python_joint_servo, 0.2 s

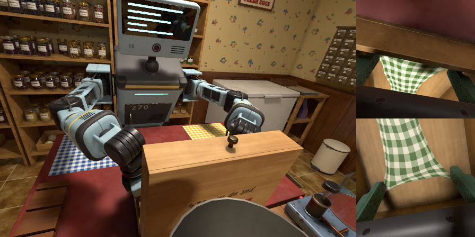R joints 122 18 -81 56 -81 86 -52, 664 -97 23, 0 32 -95, 100 0 0, 101. L joints 126 21 -90 59 -73 81 -53, 660 115 24, 0 -32 -95, 100 1 0, 104. Torso joints 313. Base. Camera 1002 -179 468, -83 34 -45, 33 94 11
right.servo_j([2.133, 0.309, -1.407, 0.972, -1.418, 1.495, -0.910])
right.gripper.move(0.101)
left.servo_j([2.204, 0.372, -1.564, 1.026, -1.281, 1.420, -0.922])
left.gripper.move(0.104)
torso.move(0.313)
base.move(0.000, 0.000, 0.000)

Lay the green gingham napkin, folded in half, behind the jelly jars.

right.servo_j([2.124, 0.308, -1.412, 0.966, -1.421, 1.494, -0.916])
right.gripper.move(0.103)
left.servo_j([2.194, 0.373, -1.571, 1.026, -1.287, 1.414, -0.925])
left.gripper.move(0.105)
